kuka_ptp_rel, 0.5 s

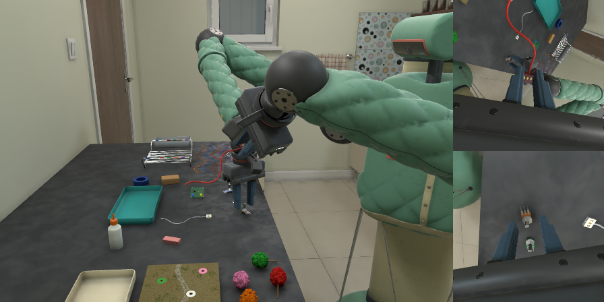R joints -22 120 16 139 102 -64 -15, 498 -356 34, 0 0 -100, 94 -33 0, 34. L joints 91 17 -70 90 -56 73 -126, 709 -209 274, -33 -68 -65, -20 -63 75, 15. Torso joints 465. Camera 1230 168 464, -75 -60 -30, -62 78 -1

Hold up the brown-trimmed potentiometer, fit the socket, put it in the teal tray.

R: PTP_REL {A1 -2.30, A2 0.39, A3 -0.42, A4 0.25, A5 -2.56, A6 1.88, A7 1.43}
R: GRIP(33.8)
L: PTP_REL {A1 0.00, A2 0.06, A3 0.02, A4 0.08, A5 -0.02, A6 -0.02, A7 0.04}
L: GRIP(0.0)
